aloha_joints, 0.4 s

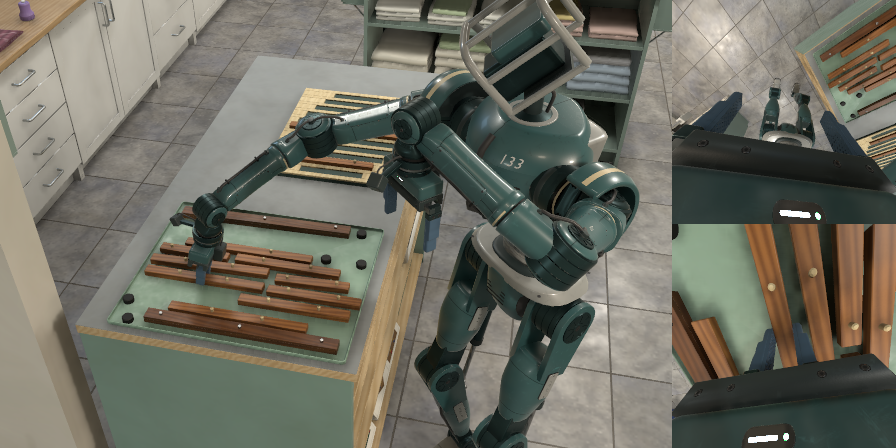R joints 74 34 -92 41 79 -65 55, 625 -391 25, 15 -14 -98, -68 -73 0, 25. L joints 115 31 -75 94 -64 115 -108, 398 123 446, 0 0 -100, 0 -100 0, 110. Torso joints 481. Base. Camera 1015 972 1297, -38 -68 -63, -87 49 -1
[2.012, 0.539, -1.302, 1.635, -1.119, 2.011, -1.888, 1.00, 1.287, 0.585, -1.611, 0.723, 1.387, -1.140, 0.961, 0.23, 0.481, 0.000, 0.000, 0.000]

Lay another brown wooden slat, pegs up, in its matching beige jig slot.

[2.011, 0.539, -1.302, 1.639, -1.120, 2.009, -1.886, 1.00, 1.377, 0.794, -1.644, 1.049, 1.375, -1.215, 1.071, 0.00, 0.482, 0.000, 0.000, 0.000]
